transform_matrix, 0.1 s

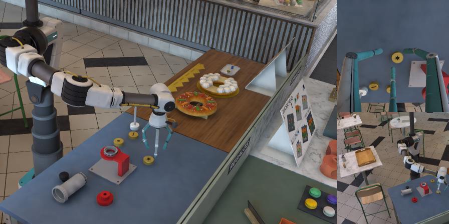R 634 -53 69, 1 0 -100, -64 -77 -1, 71, tips 0 -42 200, 36 21 199, -36 21 199. Base. Camera 1108 -1410 1170, -26 81 -53, 93 36 9
matrix: 0.771 -0.637 0.006 0.634 -0.637 -0.771 0.004 -0.053 0.002 -0.008 -1.000 0.069; gripper: 0.071; thumb: 0.000 -0.042 0.200; index: 0.036 0.021 0.199; middle: -0.036 0.021 0.199
base: 0.000 0.000 0.000

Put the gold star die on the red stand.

matrix: 0.828 -0.560 -0.002 0.624 -0.560 -0.828 0.002 -0.059 -0.003 0.000 -1.000 0.033; thumb: 0.000 -0.042 0.199
